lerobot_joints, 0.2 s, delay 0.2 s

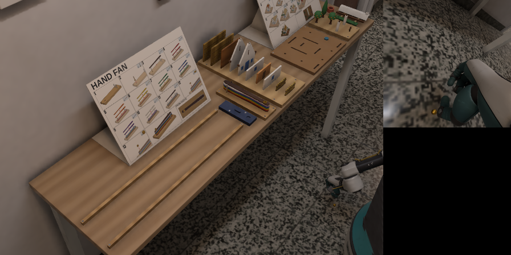R joints 7 17 74 153 49 -79, 274 -360 96, -2 2 -100, 25 -97 -2, 11, tips 17 28 107, 17 66 108, 7 43 74, -10 41 66, -21 39 59. Torso joints 8. Base. Camera 993 898 1866, -1 -70 -72, -100 2 0
{"j1.pos": 7.3, "j2.pos": 16.8, "j3.pos": 73.6, "j4.pos": 152.6, "j5.pos": 48.8, "j6.pos": -79.2, "grip.pos": 12, "thumb_x.pos": 17.2, "thumb_y.pos": 28.0, "thumb_z.pos": 106.6, "index_x.pos": 17.4, "index_y.pos": 65.7, "index_z.pos": 107.5, "middle_x.pos": 6.5, "middle_y.pos": 43.2, "middle_z.pos": 74.3, "ring_x.pos": -9.9, "ring_y.pos": 40.6, "ring_z.pos": 65.7, "little_x.pos": -21.4, "little_y.pos": 39.2, "little_z.pos": 59.1, "t1.pos": 8.5, "forward.pos": 0.0, "left.pos": 0.0, "turn_left.pos": 0.0}

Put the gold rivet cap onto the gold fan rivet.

{"j1.pos": 12.7, "j2.pos": 15.7, "j3.pos": 55.6, "j4.pos": 149.8, "j5.pos": 32.1, "j6.pos": -83.3, "grip.pos": 12, "thumb_x.pos": 17.2, "thumb_y.pos": 28.0, "thumb_z.pos": 106.6, "index_x.pos": 17.3, "index_y.pos": 65.9, "index_z.pos": 107.4, "middle_x.pos": 6.5, "middle_y.pos": 43.3, "middle_z.pos": 74.1, "ring_x.pos": -9.9, "ring_y.pos": 40.6, "ring_z.pos": 65.6, "little_x.pos": -21.1, "little_y.pos": 38.8, "little_z.pos": 58.9, "t1.pos": 8.5, "forward.pos": -0.1, "left.pos": -0.1, "turn_left.pos": 0.0}
